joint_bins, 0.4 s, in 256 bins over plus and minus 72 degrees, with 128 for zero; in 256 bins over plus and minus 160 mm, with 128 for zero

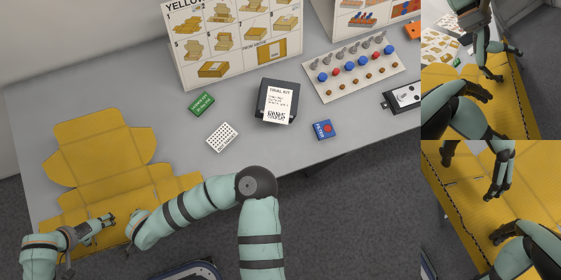R joints 93 43 -100 118 84 -70 109, 376 -47 879, -38 -2 -92, 90 22 -38, 68, tips 12 -1 105, 18 80 106, 4 77 106. L joints 31 14 -16 115 91 -126 27, 408 69 908, -10 1 -99, -42 91 5, 72, tips 13 2 105, 18 -81 105, 4 -85 106. Torso joints 261. Base. Camera 281 -213 1932, 26 -9 -96, -34 -94 0

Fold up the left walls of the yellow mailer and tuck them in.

128 128 128 128 128 128 128 209 128 127 127 128 126 128 128 123 128 107 125 161 143 126 156 144 221 128 128 128 128 128 128 128 129 128 128 128 128 128
